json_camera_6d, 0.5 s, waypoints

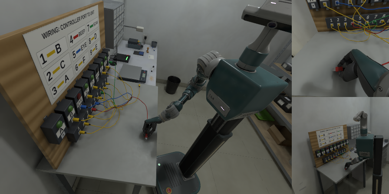R 3 241 884, -33 94 1, -93 -33 16, 2, tips 6 34 123, 17 56 125, 7 45 62, -10 43 56, -21 41 51. Base. Camera 1562, 15 -75 -65
{"arm": {"position": [0.003, 0.241, 0.884], "rotation": [-0.157, -0.043, -0.987, -0.930, -0.330, 0.163], "gripper": 0.002, "thumb": [0.006, 0.034, 0.123], "index": [0.017, 0.056, 0.125], "middle": [0.007, 0.045, 0.062], "ring": [-0.010, 0.043, 0.056], "little": [-0.021, 0.041, 0.051]}, "base": [0.000, 0.000, 0.000]}

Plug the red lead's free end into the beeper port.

{"arm": {"position": [0.000, 0.247, 0.890], "rotation": [-0.156, -0.040, -0.987, -0.930, -0.330, 0.161], "gripper": 0.000, "thumb": [0.018, 0.065, 0.110], "index": [0.022, 0.026, 0.109], "middle": [0.007, 0.045, 0.063], "ring": [-0.010, 0.044, 0.055], "little": [-0.021, 0.041, 0.052]}, "base": [0.000, 0.000, 0.001]}
